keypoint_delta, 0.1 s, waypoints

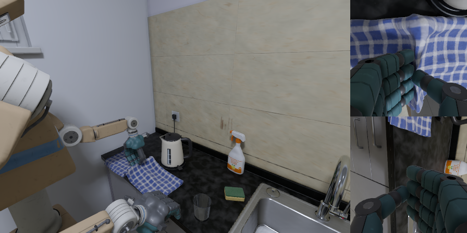R -49 596 513, 44 65 62, 45 -76 47, 0, tips 0 -11 179, 43 7 184, 14 7 184, -14 7 184, -43 7 184. L -259 636 933, 7 100 -5, 72 -9 -68, 0, tips 0 19 177, 43 0 182, 14 0 182, -14 0 182, -43 0 182. Camera 1515, -1 34 94, 100 3 0

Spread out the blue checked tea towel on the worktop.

R501499500498501500499501500t500501500i500499500m500499500r500499500l500499500 L494475507511497486512499486t500481491i500508496m500508496r500508496l500508496
